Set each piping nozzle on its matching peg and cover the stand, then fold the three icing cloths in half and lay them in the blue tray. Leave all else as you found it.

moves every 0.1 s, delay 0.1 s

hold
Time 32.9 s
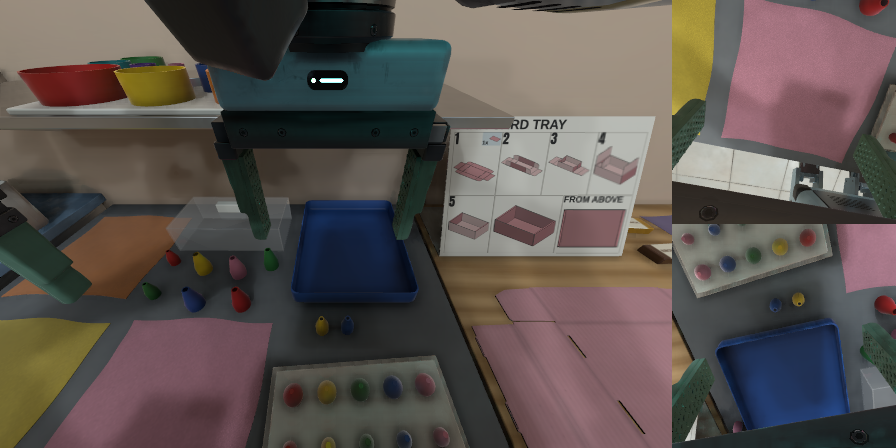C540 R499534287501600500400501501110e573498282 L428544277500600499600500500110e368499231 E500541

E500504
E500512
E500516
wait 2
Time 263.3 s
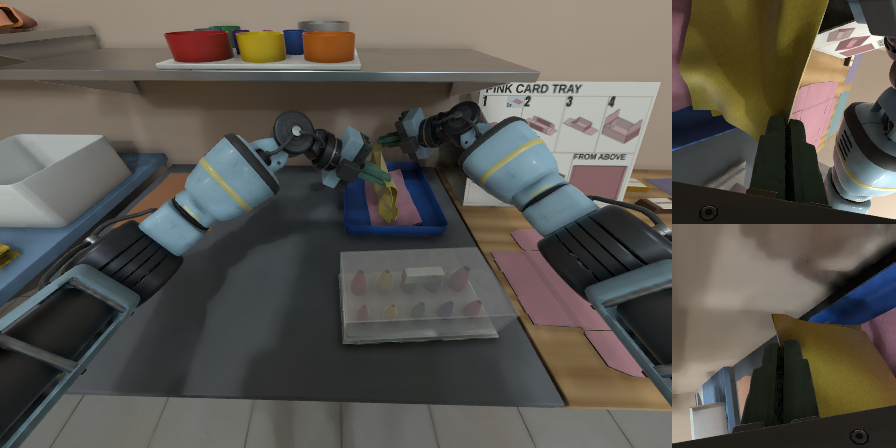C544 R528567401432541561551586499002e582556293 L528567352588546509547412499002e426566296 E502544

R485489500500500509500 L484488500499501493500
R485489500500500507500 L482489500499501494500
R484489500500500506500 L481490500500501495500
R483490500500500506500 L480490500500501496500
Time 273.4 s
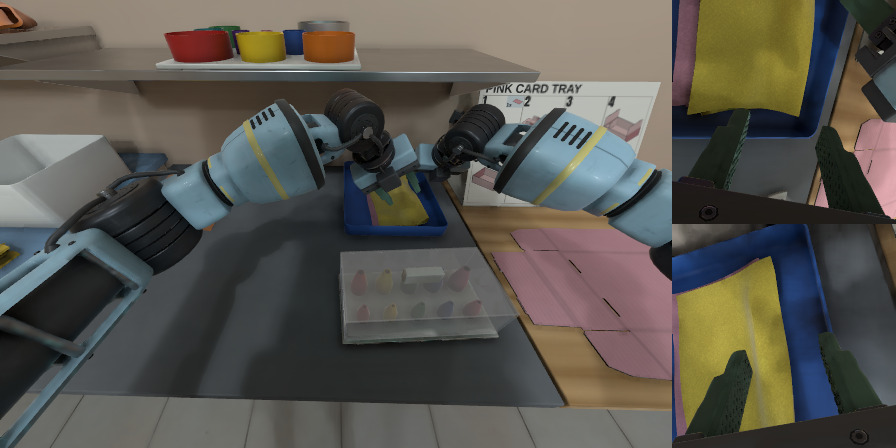C544 R556582378494578562600508498050e606544284 L533574346553581524584445498050e436549300 E502544

R496494482500500501500 L461496496502499506500
R496494483 L460497497502499506500
R497494484499500501500 L461498498501499506500
R496495484 L462498499501500506500
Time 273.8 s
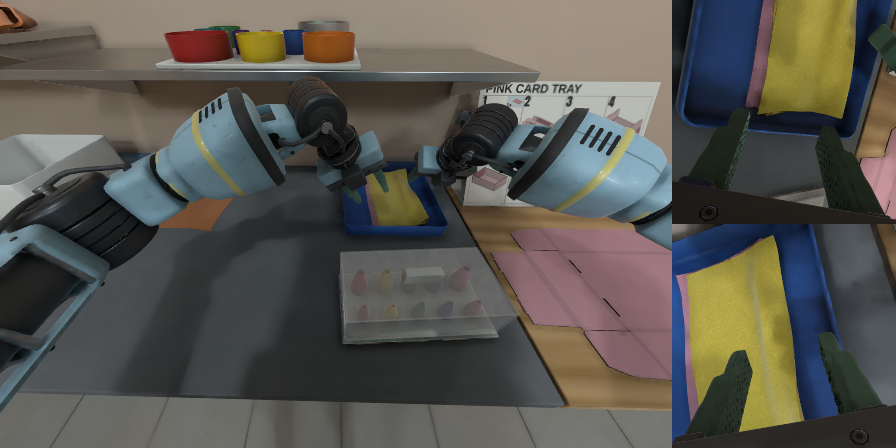C544 R554579371493578562600510498050e611544281 L516572345545585528588453498050e423547299 E502544

R496495485499500501500 L462500500501500506500
R496495486499499501500 L463501501501499506500
R496494487498499501500 L463501501501499506500
R497494487498500501500 L463502501500500506500
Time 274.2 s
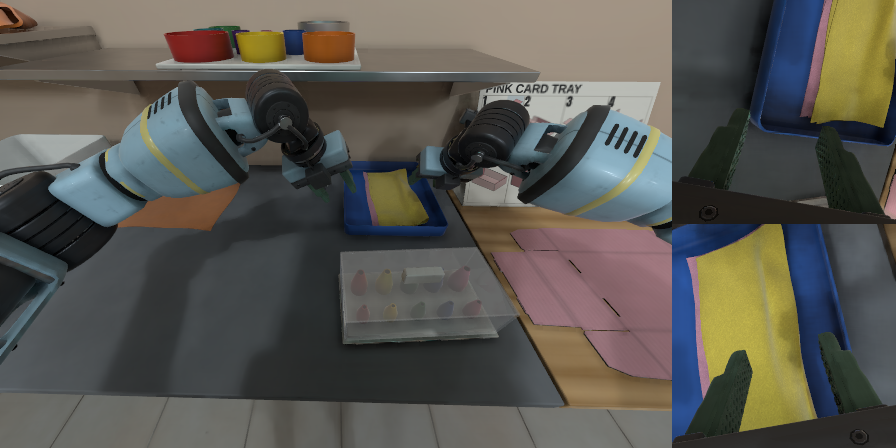C544 R553577364492579560599511499050e613543279 L499572345538588530592461498050e411546296 E502544

R496494487498500501500e504494497 L462503502500500506500
R496495488498500500500e502493498 L462503502501500506500
R496495488498500500500 L463503502501500506500
R496495488498500501500 L463504503501500506500
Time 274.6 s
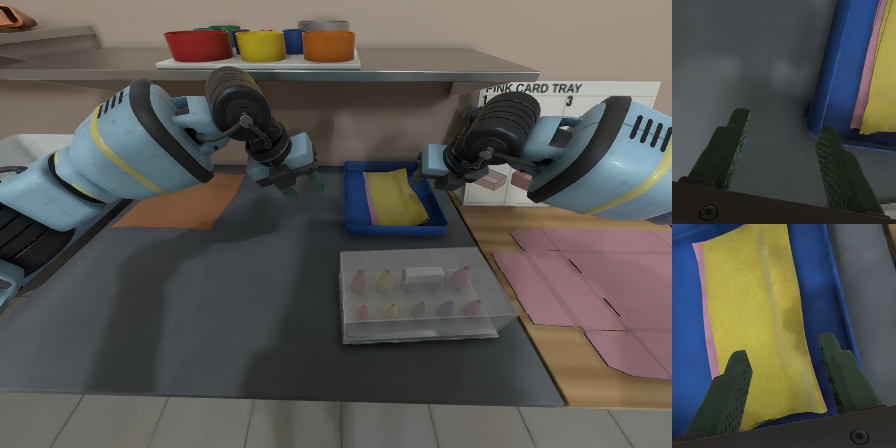C544 R551575359491581558599512498050e614541278 L482573346530590531595470497050e401545292 E502544

R497496489497499501500 L463507503500500506500
R497494490 L463505503501499506500
R496495489498500501500 L463505503501499506500
R495495489498500501500 L463505503501500507500
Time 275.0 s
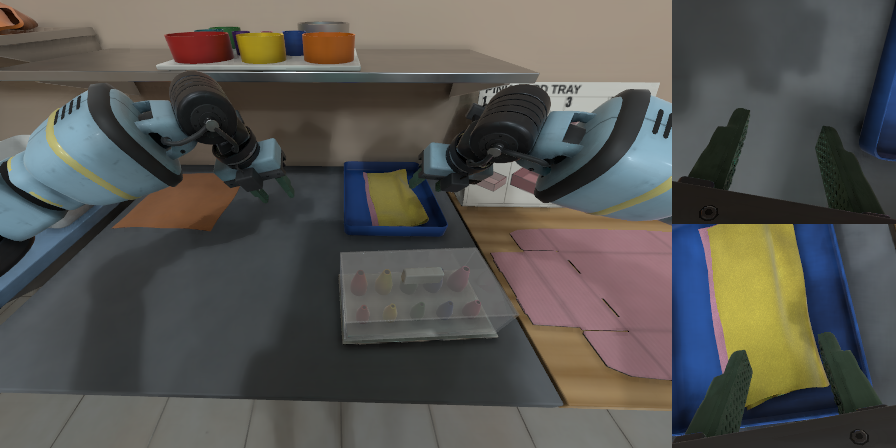C544 R549573354490582556599513499050e615540277 L466576348521592533598478498050e392545287 E502544

R495495490498500500500 L463506504501500507500
R496496491498500500500 L464506504501499506500
R496496491498499500500 L464506504500499505500
R496496491497499500500 L464507504500500504500
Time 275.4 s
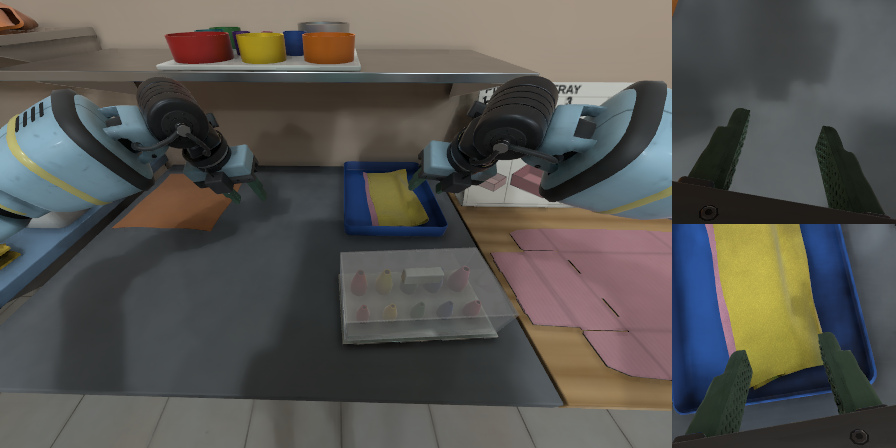C544 R547571349489584553599513499050e616539277 L450579350513593534599487498050e385545282 E502544

R495496491497500499500 L464508504500500504500
R495497491497500499500 L465509505500500504500
R495497492497500499500 L465510506500500504500
R496497492497500498500 L465512507501500503500
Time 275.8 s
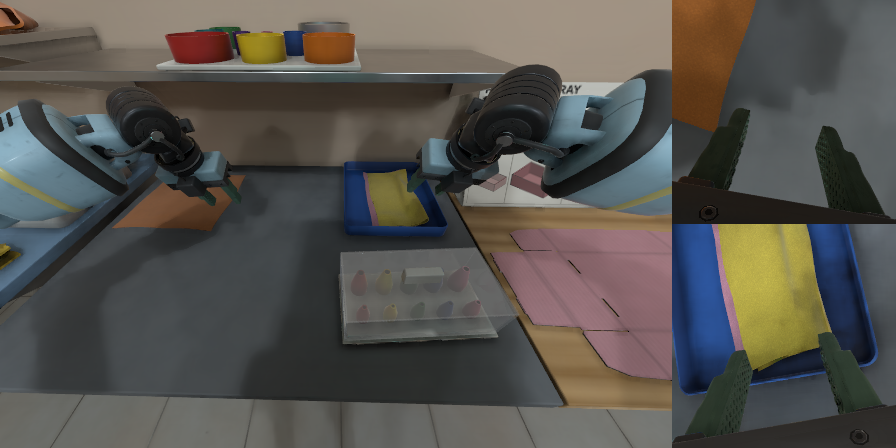C544 R545569346490586549599512498050e614537278 L434583352507594534600493498050e379546277 E502544

R495497492497499498500 L466513507501500503500
R495497492497499499500 L467513506500500504500
R495498493497500499500 L470512507500500503500
R496499494498500499500 L474511506500500502500
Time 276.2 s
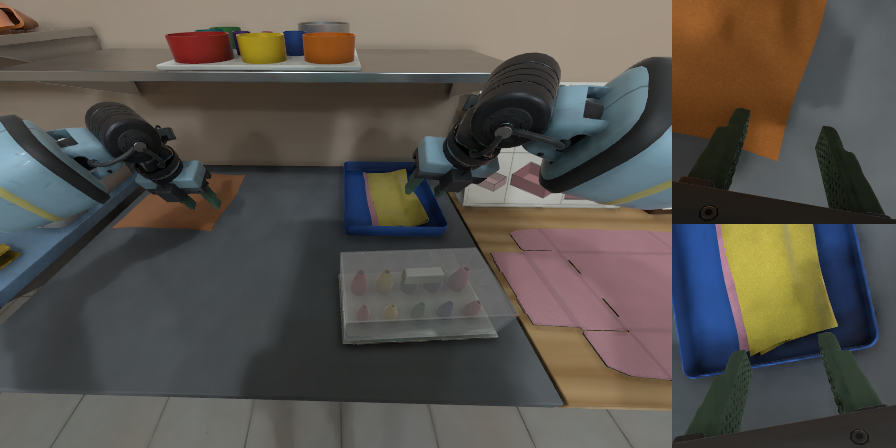C544 R543568342492589546600510499050e612536279 L420588355503594534600498497050e375548273 E502544

R497499496498500499500 L480508504500500502500
R498499498 L487505503500499502500
R499499499 L494503502e498496498
Re501497499 Le499497499
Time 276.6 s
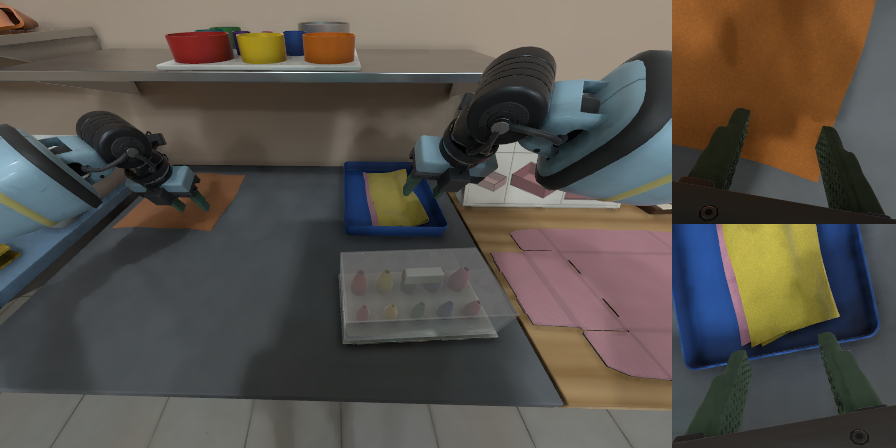C544 R542567341493590544600509498050e612535280 L414591357501594534600500498050e373548271 E502544

hold
R500500500
L500500500
hold
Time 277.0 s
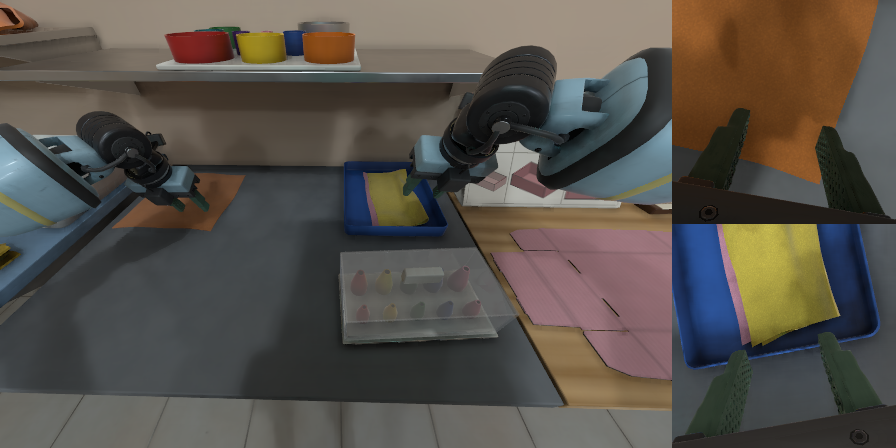C544 R542567341493590544600509498050e612534280 L413591357501594534600500498050e373548271 E502544

L500503501
L500508502
L501512502
L501512503
